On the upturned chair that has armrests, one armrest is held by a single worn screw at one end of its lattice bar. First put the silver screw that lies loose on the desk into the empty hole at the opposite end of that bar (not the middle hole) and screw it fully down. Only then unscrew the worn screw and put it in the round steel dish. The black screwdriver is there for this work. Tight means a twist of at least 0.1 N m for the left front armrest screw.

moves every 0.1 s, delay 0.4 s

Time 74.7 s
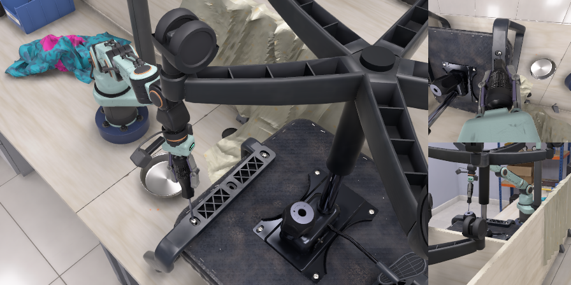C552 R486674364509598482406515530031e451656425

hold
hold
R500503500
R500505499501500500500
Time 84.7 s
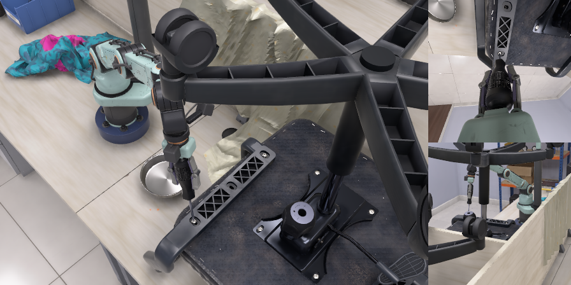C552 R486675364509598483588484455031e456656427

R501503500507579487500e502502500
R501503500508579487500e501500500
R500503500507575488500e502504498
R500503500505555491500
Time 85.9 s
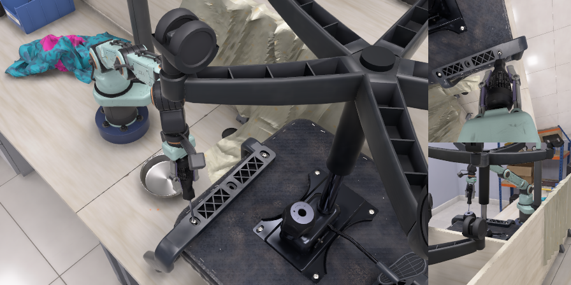C552 R486675364509598482426495433031e457657427

R500496501495452508500
R500498500494434511500
R500499500493427512500
R500500500493424513500
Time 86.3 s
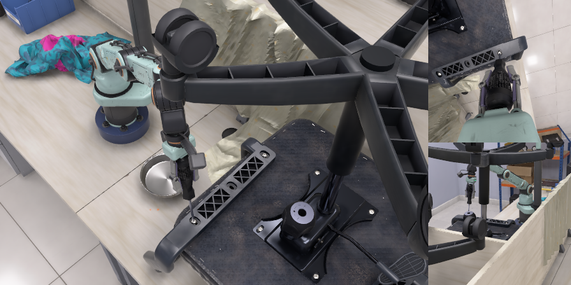C552 R486675364509598483428494431031e457658426

R500499500493423513500
R500499500493423513500
R500500500493423513500e497509491
R499500500493424514500e499506495
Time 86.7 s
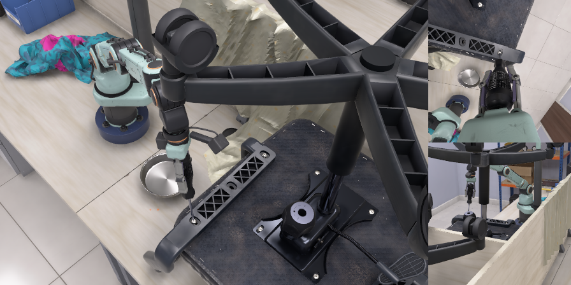C552 R486674364509598482501482402031e453653428

R499500500493423514500e500503498
R500500500493423514500e500500500
R500500500493423514500e500500500
R500500501493423514500e500499500
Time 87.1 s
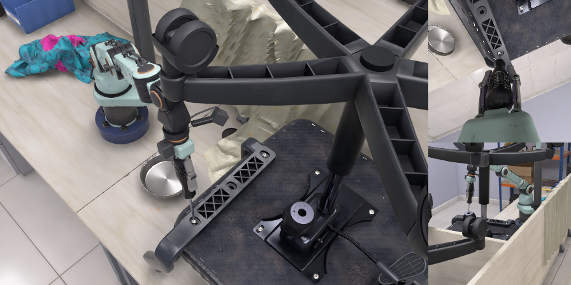C552 R486674364509598483570481431031e452655425

R500500500493423514500e500500500
R500500500493422514500e500501499
R500500500493422514500e500500500
R500499500493422514500e500500500
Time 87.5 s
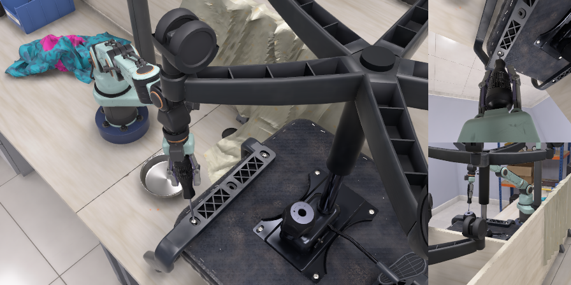C552 R486674364509598482598494519031e452656425

R500499500493423514500e500500500
R500499500493423514500e500500500
R500500500493423514500e500500500
R500500500493422514500e500501499
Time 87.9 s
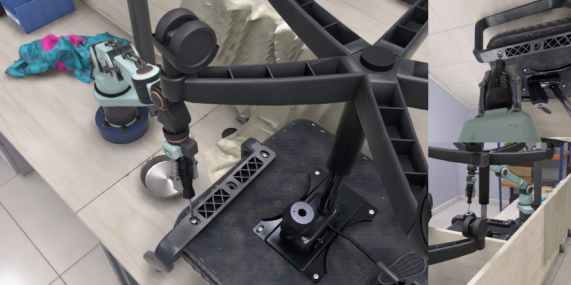C552 R486674364509598482549511587031e452656425

R500500500493422514500e500500500
R500500500493422514500e500500500
R500500500493423514500e500499501
R500500500493423513500e500500500
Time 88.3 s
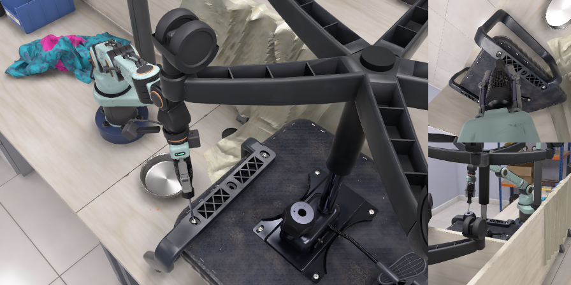C552 R486674364509598482465520591031e452656425

R500500500494426513500e500502499
R500499500495446509500e500502498
R500499500497469505500e500501499
hold
